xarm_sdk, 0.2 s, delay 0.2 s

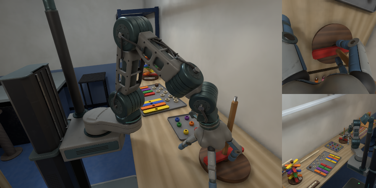R 487 -294 53, 32 4 -95, 75 -63 22, 152, tips 0 -126 136, 43 0 159, 0 44 160, -129 0 133. Base. Camera 177 -643 498, 14 90 -42, 98 -19 -8
arm.set_servo_cartesian([487.1, -293.9, 53.0, 166.8, -13.1, 53.0])
arm.set_gripper_position(803)
arm.move_thumb(0.0, -126.4, 135.6)
arm.move_index(42.6, 0.0, 158.7)
arm.move_middle(0.0, 44.2, 159.6)
arm.move_ring(-128.8, 0.0, 133.2)
base.move(0.0, 0.0, 0.0)

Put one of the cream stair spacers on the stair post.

arm.set_servo_cartesian([427.8, -292.8, 84.0, 176.9, -2.9, 51.6])
arm.set_gripper_position(789)
arm.move_thumb(0.0, -125.7, 135.1)
arm.move_index(40.9, 0.0, 157.1)
arm.move_middle(0.0, 41.8, 158.3)
arm.move_ring(-126.8, 0.0, 135.2)
base.move(0.1, 0.0, 0.0)
